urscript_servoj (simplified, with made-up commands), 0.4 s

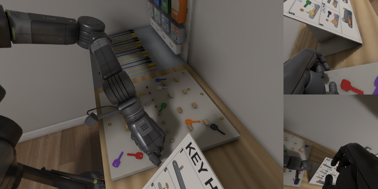R joints 134 7 -68 92 -82 113 -93, 299 46 563, 0 0 -100, 100 0 0, 11, tips 18 29 106, 17 65 108, 6 44 74, -10 40 66, -21 39 60. L joints 61 35 -84 104 51 -50 22, 434 30 47, 0 0 -100, -62 79 0, 16, tips 17 -25 106, 17 -68 107, 6 -43 74, -10 -40 66, -22 -39 60. Torso joints 378. Base. Camera 472 -204 533, -8 71 -70, 99 -1 -12
right: servoj([2.3432, 0.1262, -1.1793, 1.5978, -1.4234, 1.9739, -1.6165])
right: rq_move(226)
right: set_thumb([0.018, 0.029, 0.106])
right: set_index([0.017, 0.065, 0.108])
right: set_middle([0.006, 0.044, 0.074])
right: set_ring([-0.010, 0.040, 0.066])
right: set_little([-0.021, 0.039, 0.060])
left: servoj([1.0697, 0.6111, -1.4684, 1.8188, 0.8945, -0.8778, 0.3894])
left: rq_move(213)
left: set_thumb([0.017, -0.025, 0.106])
left: set_index([0.017, -0.068, 0.107])
left: set_middle([0.006, -0.043, 0.074])
left: set_ring([-0.010, -0.040, 0.066])
left: set_little([-0.022, -0.039, 0.060])
set_torso([0.378])
set_base([0.000, 0.000, 0.0000])

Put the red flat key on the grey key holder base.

right: servoj([2.3426, 0.1266, -1.1795, 1.5990, -1.4234, 1.9735, -1.6158])
right: rq_move(225)
right: set_thumb([0.018, 0.028, 0.106])
right: set_middle([0.006, 0.044, 0.075])
right: set_ring([-0.010, 0.041, 0.066])
right: set_little([-0.020, 0.039, 0.060])
left: servoj([1.1786, 0.6043, -1.5542, 1.6589, 1.5757, -0.8317, -0.5985])
left: rq_move(212)
left: set_middle([0.006, -0.044, 0.075])
left: set_ring([-0.010, -0.040, 0.065])
left: set_little([-0.021, -0.039, 0.059])
set_base([0.000, 0.000, -0.0001])
